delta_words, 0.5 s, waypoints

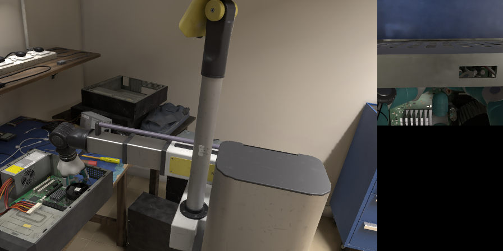R -365 748 977, 7 98 16, 66 8 -74, 15, tips 0 -15 147, 13 7 147, -14 8 147. Camera 784, 4 41 91, 99 -10 0

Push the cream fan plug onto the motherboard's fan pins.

R up 8 tipaway 0 open 1t500500500i500500500m500500500
